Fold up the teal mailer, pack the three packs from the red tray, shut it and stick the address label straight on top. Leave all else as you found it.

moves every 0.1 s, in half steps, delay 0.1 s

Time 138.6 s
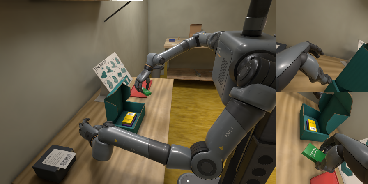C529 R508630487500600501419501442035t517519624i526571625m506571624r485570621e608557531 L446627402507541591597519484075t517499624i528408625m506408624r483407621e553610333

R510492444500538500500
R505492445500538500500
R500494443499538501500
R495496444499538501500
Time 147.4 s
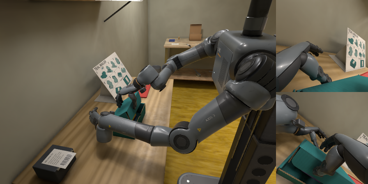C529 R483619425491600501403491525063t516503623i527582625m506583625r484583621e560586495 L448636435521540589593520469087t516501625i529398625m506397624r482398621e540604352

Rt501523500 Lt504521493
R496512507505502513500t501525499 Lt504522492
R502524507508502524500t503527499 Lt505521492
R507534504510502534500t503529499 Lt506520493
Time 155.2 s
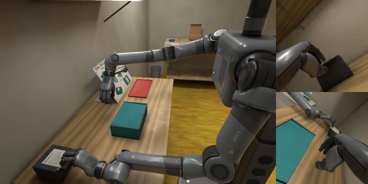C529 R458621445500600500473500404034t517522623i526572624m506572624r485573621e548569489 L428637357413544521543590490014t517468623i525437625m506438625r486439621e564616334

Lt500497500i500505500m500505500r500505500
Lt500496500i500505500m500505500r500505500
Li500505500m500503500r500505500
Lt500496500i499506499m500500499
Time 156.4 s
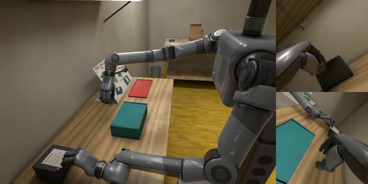C529 R459621445500600500473500404034t517522623i526572624m506572624r485573621e548569489 L428637357412544521542590490000t517460623i524445625m506444624r487447621e563614329

Le487480461
Li499507497e483474460
L499502499500500500500e477468460
L499500499e477466463
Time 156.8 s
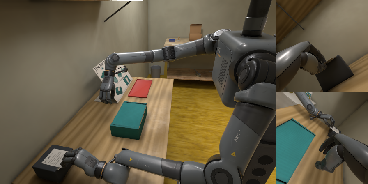C529 R459621445500600500473500404034t517522623i526572624m506572624r485573621e548569489 L428637357412543521542590490000t517460623i524445625m506444624r487446621e561609321

L503480497t501493497i499507498
L507454495
L510438495
L513430498
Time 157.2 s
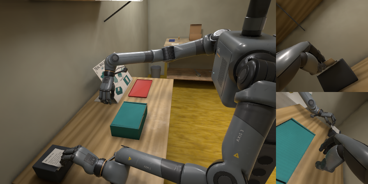C529 R458621445501600500473500404034t517522623i526572624m506572624r485573621e548569489 L428631357412544521542590490000t517459622i524447624m506445624r487448620e560605314

L514432502e531510493
L516438509e526504489
L524448522500500500500e519494479
L534462534
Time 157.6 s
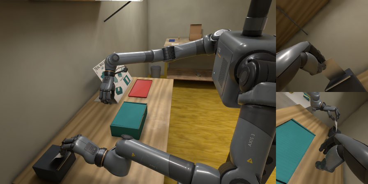C529 R459621445500600500473500404034t517522623i526572624m506572624r485573621e548569489 L432617358412543521542590490000t517459622i524447624m506444624r487448620e566607312

L547480552
L559492568t501494498m500503499
L563498577
L563500579
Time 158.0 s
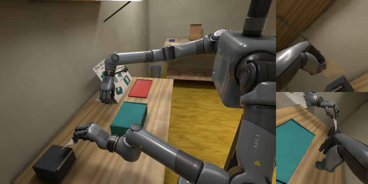C529 R459621444500600500473500404034t517522623i526572624m506572624r485573621e548569489 L443613370412543521542590490000t517459622i524447624m506445624r487448620e570605308

L564500581500500500500
L566500579
L567500581e524526530
L567500581
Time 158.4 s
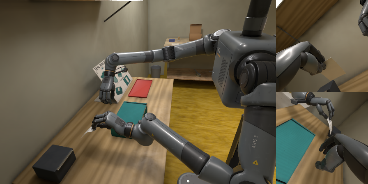C529 R458621445501600500473500404034t517522623i526572624m506572624r485573621e548569489 L457613387412544520542590490000t517459622i524447624m506445624r487448620e574608311

L567500581
L566500579500500500500
L566500579
L567500581
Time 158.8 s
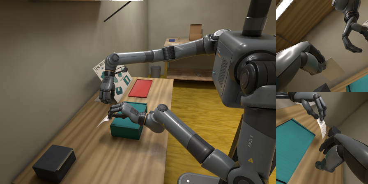C529 R458621445500600500473500404034t517522623i526572624m506572624r485573621e548569489 L471613405412544520543590490000t517459622i524447624m506445624r487448620e578614319

L567500581
L567500581
L567500581
L564500578
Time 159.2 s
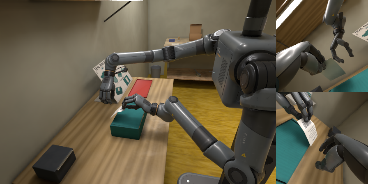C529 R459621445500600500473500404034t517522623i526572624m506572624r485573621e548569489 L485613422412544520543590490000t517459622i524447624m506445624r487448620e583619329

L543500553
L518500522500500500500
hold
hold
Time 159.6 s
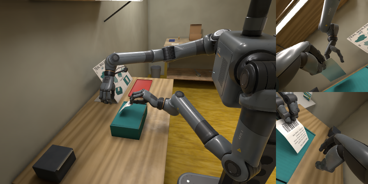C529 R459621445500600500473500404034t517522623i526572624m506572624r485573621e548569489 L493613431412544520543590490000t517459622i524447624m506445624r487448620e585621336

hold
L502518504507496498500
R507500498 L505534507514492497500
R533510484e524512533 L513540504t501495499m500503498
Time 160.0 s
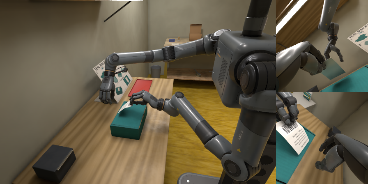C529 R459621444500600500473500404034t517522623i526572624m506572624r485573621e548569489 L493616431412544520544590494000t517459622i524447624m506445624r487448620e586621337

R564520469 L520536499
R582522461 L524538495501500499500
R583522460499500501500 L522540493500500494500
R568524467 L518542495498500490500
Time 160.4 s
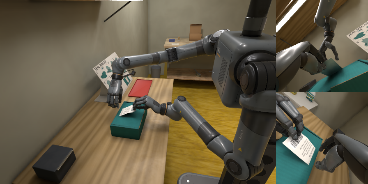C529 R472625438500600500473500404034t517522623i526572624m506572624r485573621e555574498 L497624431413545520545589498000t517459623i524447624m506445623r487448620e588621338

R549526477500500500500 L511542497497500489500
R528532488 L504530498
R513536495 Lt501495498i500504498m500502499
R508540497 L499498499t500498500i500501500m500501500
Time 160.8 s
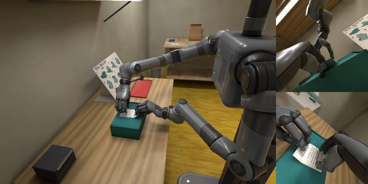C529 R482631434500600500472500404034t517522623i526572624m506572624r485573621e562579503 L499631431415550519550587496000t517459623i524447624m506445623r487448620e591621338

R506536497 L497494500t500501500i500499500m500499500r500499500
R503526500 L497492500t500501500i500499500m500498500
L494492500t500499500i500501500m500500499r500501500
L494492500t500499499i500499500m500499500r500499500
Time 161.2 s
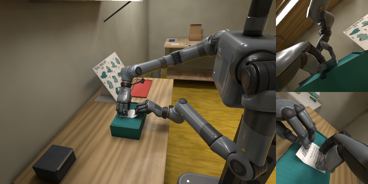C529 R482634433499600500472499404034t517520623i526571624m506572624r485573621e563581503 L499630431415550519550587496001t517462624i524446624m506444623r487448620e591621338

Rt501506500i500498500m500499500 L494492500t500502499i500496500m500497500r500496500
R503524503t501512498i500496499m500497499 Lt500507499i501490500m500492501r499492500
Rt501515497i500494499m500496499 Lt500508499r499491500
Rt501514497 Lt500507499r499492501
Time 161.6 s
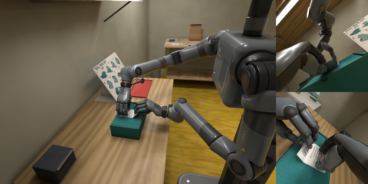C529 R482634434499600500472500404032t516522623i526570624m506570624r485573621e562581502 L498629431415550519550587496012t517468623i525440624m506439624r486442620e590621338

Rt501508499i500496500m500499500 Lt500504500
R503524506t500498501i500500501m500502501 L499500501499500499500
R505530507t500494502i500502501 L501500501490504496500r500499500
R505538507t500493502i500503501m500503501 L506500503480510495500t499499500
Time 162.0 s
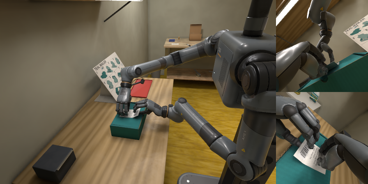C529 R482634433499600498472498404017t517533621i525566623m506568623r485573621e563581502 L498629430416550519550586495021t517474623i525436625m506436624r486436621e591621338

R505540507t500492502i500504501 L509498502476514494500
Rt500491502 L513496501477514492500t499497500
Rm500503501 L518494498486510495500t499496499
Rt499490503 L524494498491506498500t499496499
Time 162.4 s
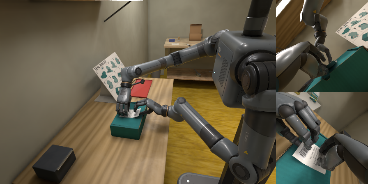C529 R482634433499600498473498404018t518533621i525566623m506568623r485573621e563581502 L500629431419556517552582477021t517474624i525436625m506436624r486436621e590620334

Ri500505502 L530494497t499496499
L530494497
L520494499t500496499
Lt500499500
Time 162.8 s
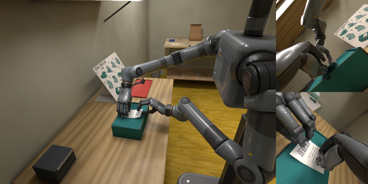C529 R483634432499600499473498404019t521532621i525567623m506569623r485573621e563581502 L504629430420557518552582474018t516471624i525436625m506436624r486436621e592620331

Rt496490502
hold
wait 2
L492504503
L489506503
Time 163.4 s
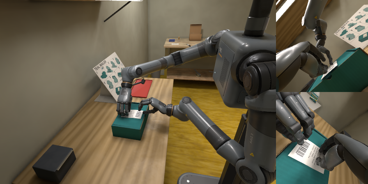C529 R483634432499600498472498404019t521532621i525567623m506569623r485573621e563581502 L506628430420557517552581474017t516470624i525436625m506436624r486436621e593620331

L486508503
hold
hold
hold
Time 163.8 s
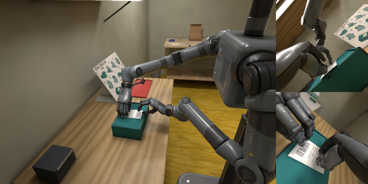C529 R483634432499600498472498404019t521532621i525567623m506569623r485573621e563581502 L505629430420557517552581474017t516470624i525436625m506436624r486436621e593620331

R499512510 L489496465
R503488508m500503501e502484513 L483490430t500502500i500498500m500498500r500498500
R516476501 L476488423
R531470490501502501500t499496500i500502500m500502500r500501500 L470486432t500503500i500497500m500497500r500498500
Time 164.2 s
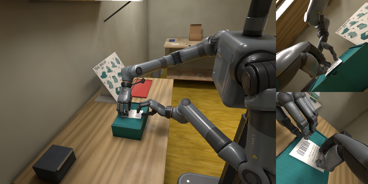C529 R483634434500600499472499404029t518525623i526571625m506571624r485573621e563580503 L503628423420557517553581474018t516470624i525436625m506436624r486435621e594618325

R559480483t500496500i500503500m500503500r500502500 L466484439t500504500i500497500m500497500r500497500
R574490481500504500500 L459484441
R556508486 L452486443t501504500i500496500m500496500r500496500
R527524492 L449488440
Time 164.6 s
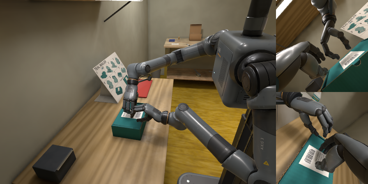C529 R492629431499600500471500404036t517521623i526573625m506574624r485574621e569580509 L497625411420557518552581474025t516474624i525433625m506433624r486433621e592613314

R507534495 L449488440t500504500i500495500m500495500r500495500
R501536499 L452488440t500502500i500498500m500498500r500498500
R501524501 L454486441t500505500i500495500m500495500r500495500
R503508503t499497500i500503500m500503500r500503500 L458486445
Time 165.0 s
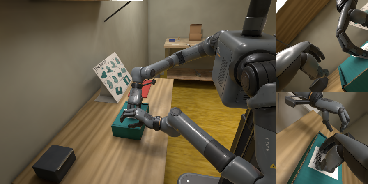C529 R498634429500600499470499405038t517519623i526574624m506574624r485574621e571582510 L485622396420557518552581474034t517478624i526428625m506428624r485427621e587606305

R500480503i500504500m500503501 L472492466
R496448504t500495501i500504500m500504501
R491440513t500498500 L497500500
R490456523m500501500
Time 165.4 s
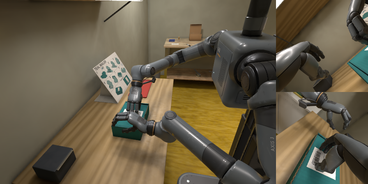C529 R497630430500600500470500405044t517516623i526577624m506577625r485577621e571580511 L480620388420557518552581474041t517482624i526424625m506424624r485424621e584602300

R479472543i500499500m500499500
R466478567i500499500m500499500
R461480578
R460478582
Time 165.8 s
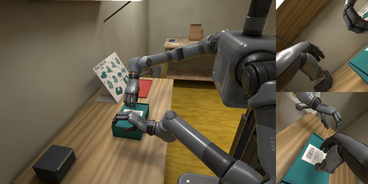C529 R493622439500600500470500405045t517516623i526577624m506578625r485577621e571576513 L480619389420557518552581474041t517482624i526424625m506424624r485424621e584602300

R460478582
R462478579
R462478579 L501500499
R461478575
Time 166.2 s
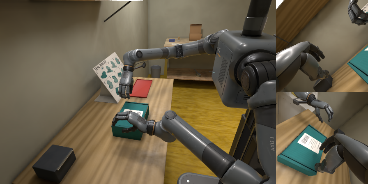C529 R484618456500600500470500405045t517516623i526577624m506577625r485577621e570572514 L480620389420557518552581474041t517482624i526424625m506424624r485424621e584602301

R475488548
hold
hold
hold
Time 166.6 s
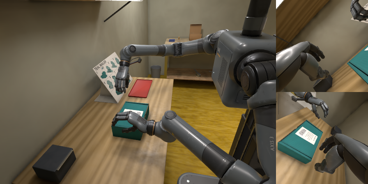C529 R478615467500600500470500405045t517516623i526577624m506577625r485577621e568570514 L480620389420557518552581474041t517482624i526424625m506424624r485424621e584602300

hold
R500500500
L503500500
L507498498
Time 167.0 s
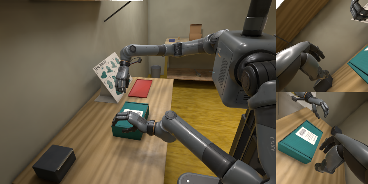C529 R479615467500600500470500405045t517516623i526577624m506577625r485577621e568570514 L480620389420557518552581474041t517482624i526424625m506424624r485424621e584602300

R503500500
hold
hold
hold
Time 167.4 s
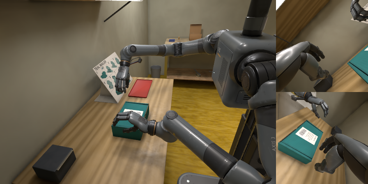C529 R479615467500600500470500405045t517516623i526577624m506577625r485577621e568570514 L481619388420557518552581474041t517482624i526424625m506424624r485424621e585602300

hold
hold
hold
hold
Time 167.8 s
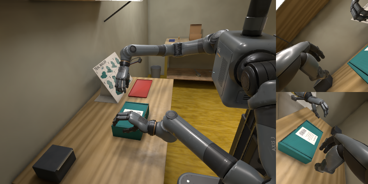C529 R479615467500600500470500405045t517516623i526577624m506577625r485577621e568570514 L481619388420557518552581474041t517482624i526424625m506424624r485424621e585602300

hold
hold
hold
hold
